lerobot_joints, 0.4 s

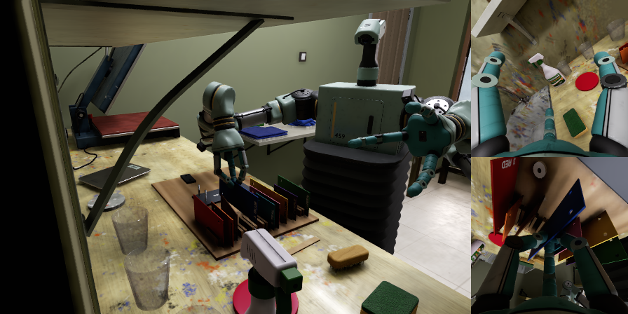R joints 73 40 -50 102 -139 128 30, 521 -180 111, 11 31 -94, -95 33 -1, 0, tips 0 -11 146, 5 3 146, -6 3 146. L joints 44 39 -11 139 66 -89 137, 541 198 287, 91 -40 -8, -41 -90 -16, 142, tips 0 82 147, 71 -41 147, -71 -41 147. Torso joints 352. Base. Camera 1116 298 445, -74 -59 -32, -62 78 -1
{"right_j1.pos": 72.8, "right_j2.pos": 40.0, "right_j3.pos": -49.5, "right_j4.pos": 102.2, "right_j5.pos": -139.0, "right_j6.pos": 127.6, "right_j7.pos": 30.5, "right_grip.pos": 0, "right_thumb_x.pos": 0.0, "right_thumb_y.pos": -10.6, "right_thumb_z.pos": 145.6, "right_index_x.pos": 5.3, "right_index_y.pos": 2.8, "right_index_z.pos": 145.8, "right_middle_x.pos": -5.8, "right_middle_y.pos": 3.0, "right_middle_z.pos": 145.7, "left_j1.pos": 44.1, "left_j2.pos": 39.1, "left_j3.pos": -11.0, "left_j4.pos": 139.0, "left_j5.pos": 66.1, "left_j6.pos": -88.9, "left_j7.pos": 136.9, "left_grip.pos": 100, "left_thumb_x.pos": 0.0, "left_thumb_y.pos": 82.0, "left_thumb_z.pos": 146.6, "left_index_x.pos": 71.1, "left_index_y.pos": -41.1, "left_index_z.pos": 146.5, "left_middle_x.pos": -71.1, "left_middle_y.pos": -41.0, "left_middle_z.pos": 146.5, "t1.pos": 352.3, "forward.pos": 0.0, "left.pos": 0.0, "turn_left.pos": 0.0}

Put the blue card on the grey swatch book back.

{"right_j1.pos": 90.0, "right_j2.pos": 46.3, "right_j3.pos": -64.8, "right_j4.pos": 98.7, "right_j5.pos": -134.7, "right_j6.pos": 128.9, "right_j7.pos": -5.5, "right_grip.pos": 0, "right_thumb_x.pos": 0.0, "right_thumb_y.pos": 0.8, "right_thumb_z.pos": 139.8, "right_index_x.pos": -9.7, "right_index_y.pos": -5.9, "right_index_z.pos": 135.4, "right_middle_x.pos": 9.2, "right_middle_y.pos": -5.2, "right_middle_z.pos": 135.7, "left_j1.pos": 44.1, "left_j2.pos": 39.1, "left_j3.pos": -11.0, "left_j4.pos": 138.9, "left_j5.pos": 66.0, "left_j6.pos": -88.9, "left_j7.pos": 136.9, "left_grip.pos": 100, "left_thumb_x.pos": 0.0, "left_thumb_y.pos": 82.0, "left_thumb_z.pos": 146.6, "left_index_x.pos": 71.1, "left_index_y.pos": -41.1, "left_index_z.pos": 146.5, "left_middle_x.pos": -71.1, "left_middle_y.pos": -41.0, "left_middle_z.pos": 146.5, "t1.pos": 352.3, "forward.pos": 0.1, "left.pos": 0.1, "turn_left.pos": 0.0}
